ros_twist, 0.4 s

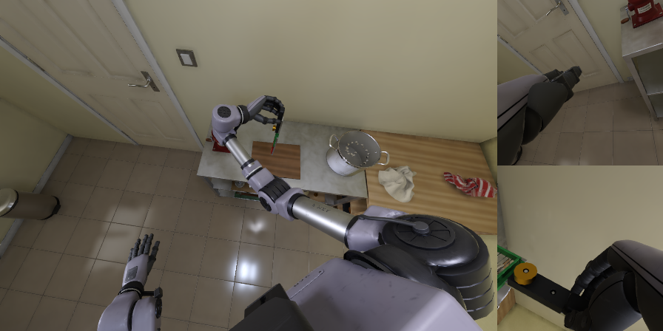R 493 -344 471, -69 -68 -26, 71 -70 -4, 19, tips 15 29 124, 22 63 125, 5 63 125, -12 63 121, -31 62 109. L 301 340 264, 0 0 -100, -99 15 0, 28, tips 55 -104 74, 30 -143 97, 5 -150 106, -20 -144 97, -44 -120 89. Base. Head -32 69. Camera 207 -29 1005, 31 -19 -93, -53 -85 0

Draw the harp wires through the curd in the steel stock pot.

right_twist: {linear: {x: 0.010, y: 0.021, z: 0.002}, angular: {x: 0.00, y: 0.00, z: 0.00}}
right_gripper: {position: 0.005}
right_thumb: {thumb_x: 0.000, thumb_y: 0.000, thumb_z: 0.000}
right_index: {index_x: 0.000, index_y: 0.000, index_z: 0.000}
right_middle: {middle_x: 0.000, middle_y: 0.000, middle_z: 0.000}
right_ring: {ring_x: 0.000, ring_y: 0.000, ring_z: 0.000}
right_little: {little_x: 0.000, little_y: -0.004, little_z: -0.001}
left_twist: {linear: {x: 0.000, y: 0.000, z: 0.000}, angular: {x: 0.00, y: 0.00, z: 0.00}}
left_gripper: {position: 0.028}
left_thumb: {thumb_x: 0.000, thumb_y: 0.000, thumb_z: 0.000}
left_index: {index_x: 0.000, index_y: 0.000, index_z: 0.000}
left_middle: {middle_x: 0.000, middle_y: 0.000, middle_z: 0.000}
left_ring: {ring_x: 0.000, ring_y: 0.000, ring_z: 0.000}
left_little: {little_x: 0.000, little_y: 0.000, little_z: 0.000}
cmd_vel: {linear: {x: 0.000, y: 0.000}, angular: {z: 0.000}}
head: {pan: 0.00, tilt: 0.00}
